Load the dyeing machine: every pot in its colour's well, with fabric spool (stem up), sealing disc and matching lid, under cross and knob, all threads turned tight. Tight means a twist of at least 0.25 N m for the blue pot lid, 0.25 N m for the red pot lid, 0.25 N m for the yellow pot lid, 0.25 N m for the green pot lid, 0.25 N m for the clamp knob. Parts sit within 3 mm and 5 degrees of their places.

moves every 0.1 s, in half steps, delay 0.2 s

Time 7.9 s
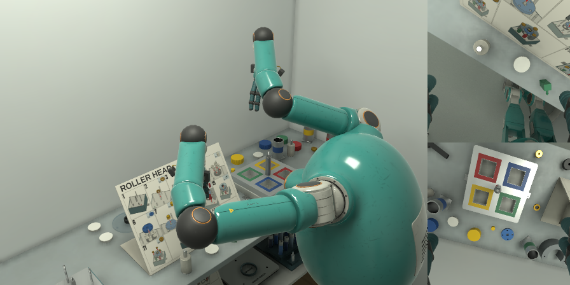C528 R537652619500600500451500413126t500425646i512574647m488574647e542629552 L480692505500600501533499595126t500575645i512426647m488426647e485652432

B503504503
hold
hold
hold
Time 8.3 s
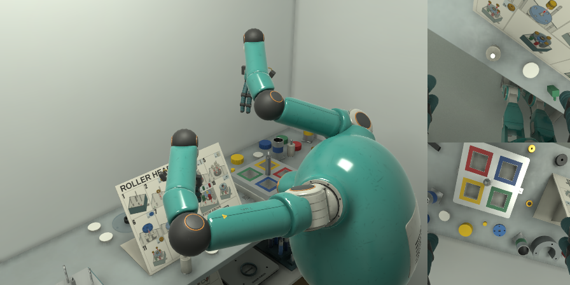C528 R532652616500600500453500412126t500425646i512574647m488574647e539629551 L477692502500600501531499595126t500575645i512426647m488426647e483652429

hold
hold
hold
R500500504503498501500
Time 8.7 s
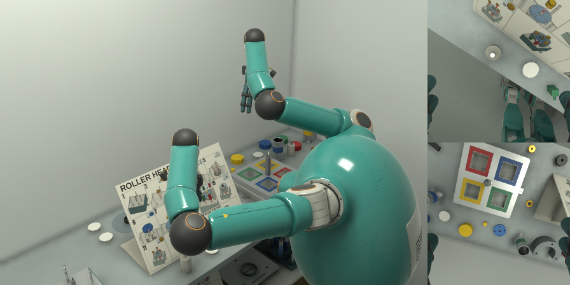C528 R533652617500600500452500412126t500425646i512574647m488574647e539629551 L477692502500600501531499595126t500575645i512426647m488426647e484652429

R500500512506494503500
R499500519509490504500
R497498524513486507500
R497498531516484507500
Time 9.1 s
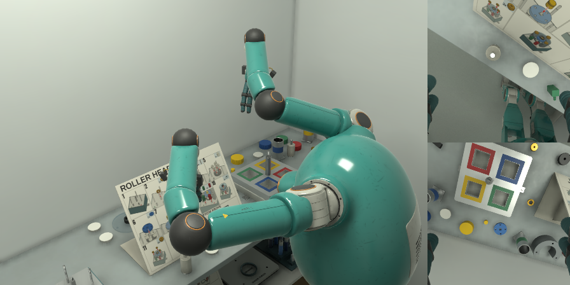C528 R532652618498600503455502411126t500425646i512574647m488574647e539629551 L477692502500600501531499595126t500575645i512426647m488426647e483652429

R498496538520482507500
R500494546524478507500
R498490551530476509500
R500486555532474508500
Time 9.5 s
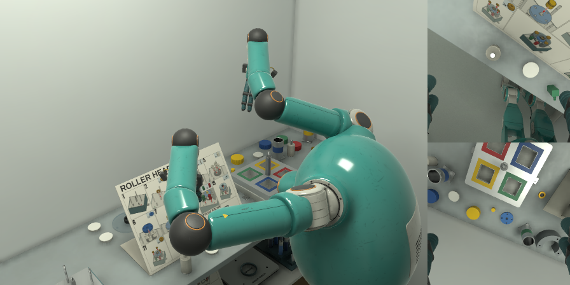C528 R532651626492599515467512406126t500425646i512574647m488574647e539629551 L477692502500600501531499595126t500575645i512426647m488426647e483652429

R503480560537474505500
R509472566543474504500
R511466569547474502500e503496496
R518458570551476497500e503496496
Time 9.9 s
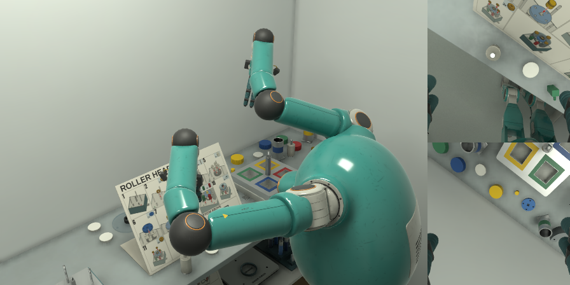C528 R532647639482591537484535408126t500425646i512574647m488574647e538630551 L477692502500600501531499595126t500575645i512426647m488426647e483652429

R525450571553480493500e501500497
R535440568558484489500e500504496
R546432566562488484500e500504496
R556428560561494478500e499504498
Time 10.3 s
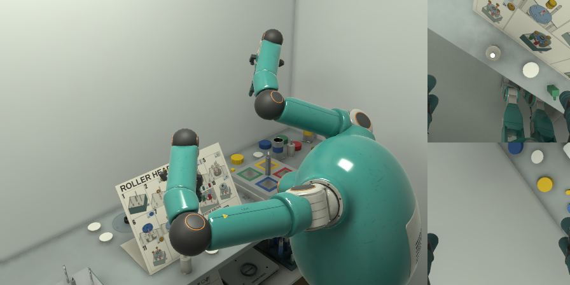C528 R536637655476572565500567426126t500425646i512574647m488574647e539629551 L477692502500600501531499595126t500575645i512426647m488426647e484651429

R571420555562502472500e498504501
R587414546563510470500e499502498
R596414534560518467500e497504499
R606412522557528466500e499502503
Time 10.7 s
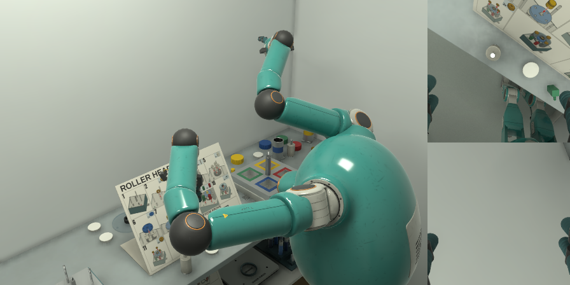C528 R550620669484539591517591463126t500425646i512574647m488574647e539629551 L477692502500600501531499595126t500575645i512426647m488426647e483652429

R610414510551538468500e498502505
R611420498545544470500e499500510
R605428492540548478500e496500514
R597434485537550484500e498496517
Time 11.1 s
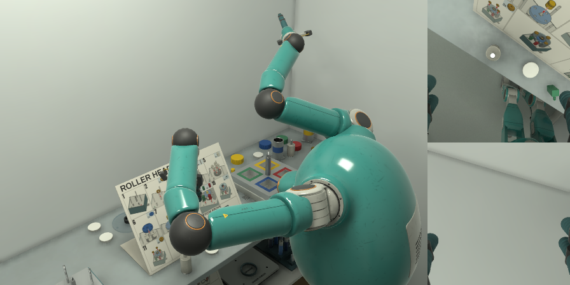C528 R574600673511502599536593494126t500425646i512574647m488574647e539628552 L477692502500600501531499595126t500575645i512426647m488426647e483652429

R588442481534550491500e498494522
R578452480530550500500
R566462480528548505500
R556472481528544510500e497494536
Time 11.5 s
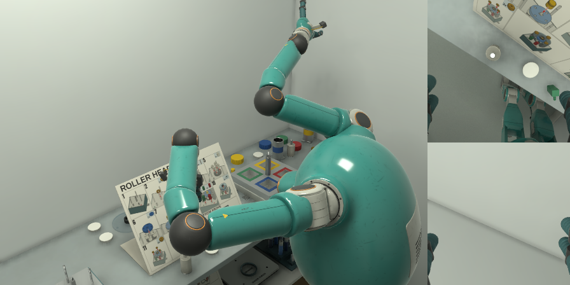C528 R596586669545475586545589503126t500425646i512574647m488574647e539626556 L477692502500600501531499595126t500575645i512426647m488426647e484652429

R548486480527542515500e499492539
R541498480525540521500e502488538
R534510479521540522500e503488539
R531522478518540524500e504488537
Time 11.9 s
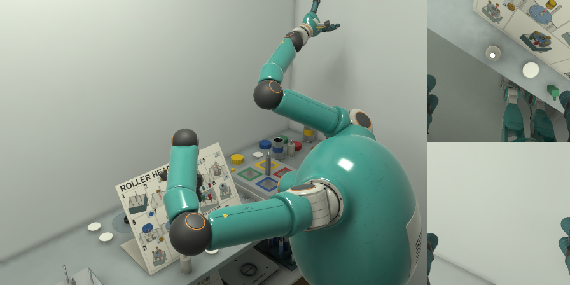C528 R609581664572466561538592507126t500425646i512574647m488574647e539624564 L477692502500600501531499595126t500575645i512426647m488426647e483652429

R524536478516538525500e504490537
R519542476514536526500
R513548477511536528500
R509552475506536528500
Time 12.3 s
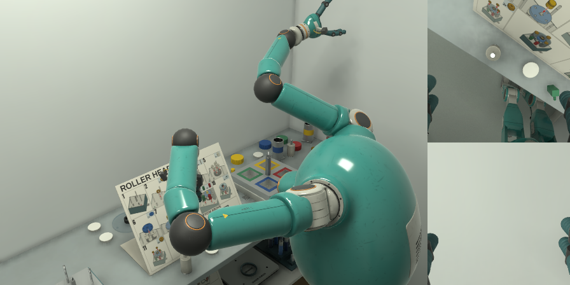C528 R615587659591475533523597511126t500425646i512574647m488574647e540621571 L477692502500600501531499595126t500575645i512426647m488426647e483652429

R503556476504534528500e509488529
R495558475501532527500e511486528
R491554475501530527500
R486552478498528526500
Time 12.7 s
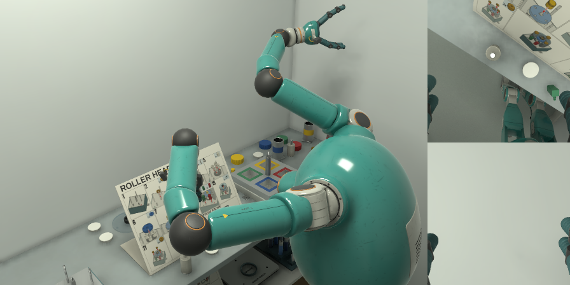C528 R616599653600494507506599511126t500425646i512574647m488574647e542619578 L477692502500600501531499595126t500575645i512426647m488426647e484652429

R482550480496526525500
R479548479496524523500
R480542481495522521500e509492520
R480536484494518519500e510490518
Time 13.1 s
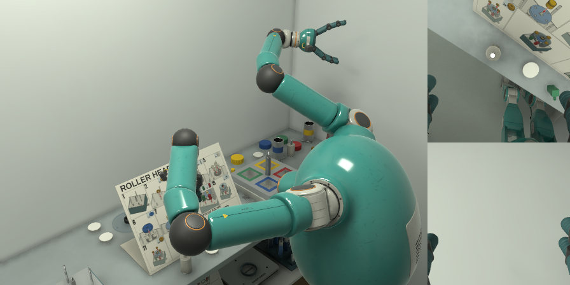C528 R613611647598512487489599510126t500425646i512574647m488574647e543618583 L477692502500600501531499595126t500575645i512426647m488426647e483652429

R480530484495516516500e508492514
R481526486494514515500
R483522489495512512500
R486516492497510511500
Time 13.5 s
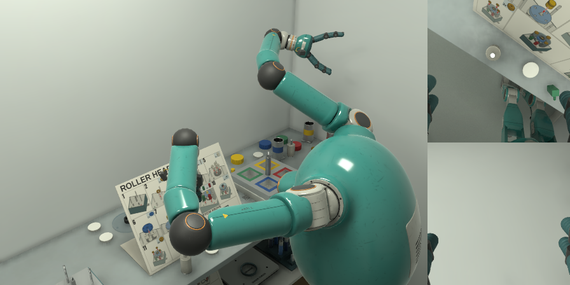C528 R608619643593524473477597508126t500425646i512574647m488574647e544617586 L477692502500600501531499595126t500575645i512426647m488426647e483652429

R490512494498508508500
R494508497498506505500
hold
hold
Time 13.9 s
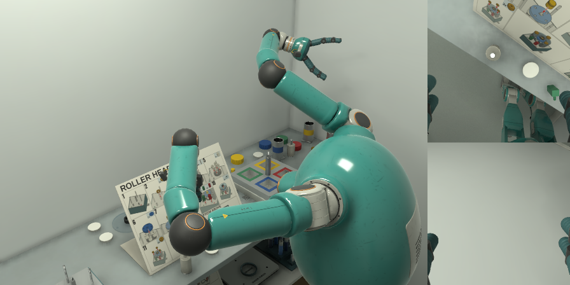C528 R605622641589530466471595508126t500425646i512574647m488574647e545617588 L477692502500600501531499595126t500575645i512426647m488426647e483652429

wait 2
R502500499
R504500498502502499500
R504500500504504498500
R507500501504506495500
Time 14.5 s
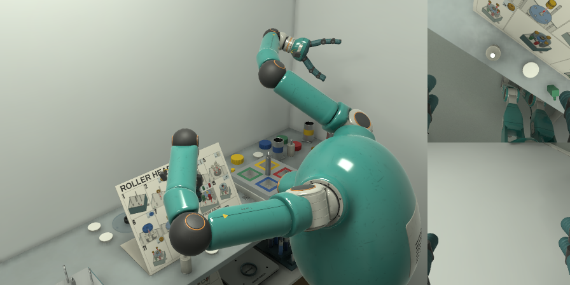C528 R605622641589530465471595508126t500425646i512574647m488574647e545617588 L477692502500600501531499595126t500575645i512426647m488426647e483652429

R509498500508508493500
R512498498511510494500e503500510
R514500497511512494500e507496512
R517500498511512492500e503502514
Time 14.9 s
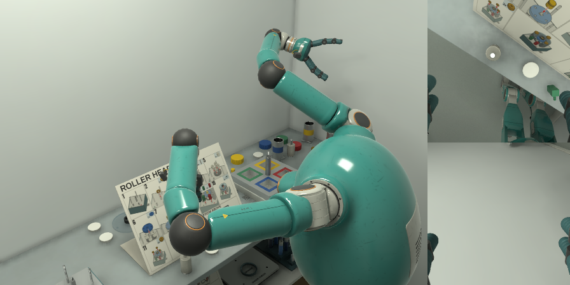C528 R607622641588529462475596515126t500425646i512574647m488574647e545618590 L477692502500600501531499595126t500575645i512426647m488426647e483652429

R517498498514514488500e501508518
R517498498516516487500e502508520
R520496496518518488500e504508523
R522496495519520485500e505508525
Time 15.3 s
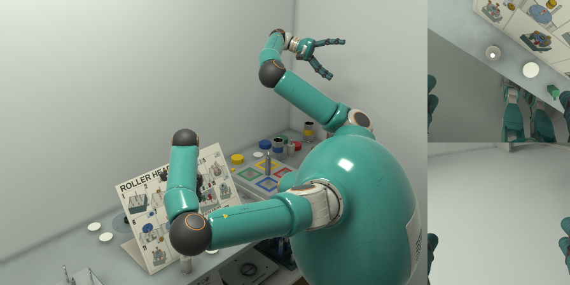C528 R611622640585526455485595527126t500425646i512574647m488574647e546618594 L477692502500600501531499595126t500575645i512426647m488426647e483652429

R524496494520520482500e506506524
R526496493521522479500e506510527
R526494490522524479500e506510528
R526496490523524476500e506514531
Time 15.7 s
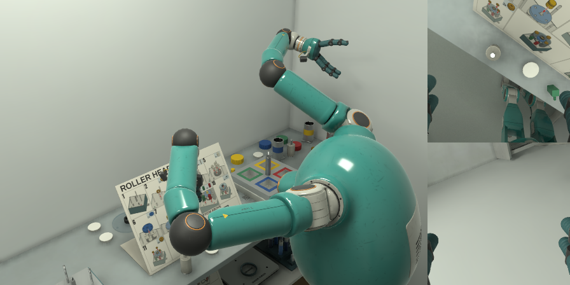C528 R616621638581523446503591542126t500425646i512574647m488574647e547620599 L477692502500600501531499595126t500575645i512426647m488426647e484652429

R525494488526526472500e508514532
R526492486527526469500e511512533
R528492485526528468500e512514534
R527490483525528463500e511518537
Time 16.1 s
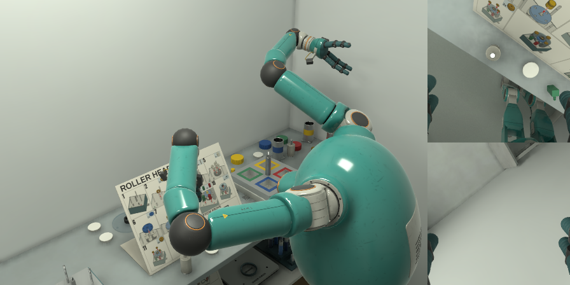C528 R622619635573519434530578555126t500425646i512574647m488574647e549623606 L477691502500600501531499595126t500575645i512426647m488426647e484651429

R526488481526530460500e514518538
R525488479527530458500e517518539
R524486478528530455500e518518538
R521486475526532452500e521518539
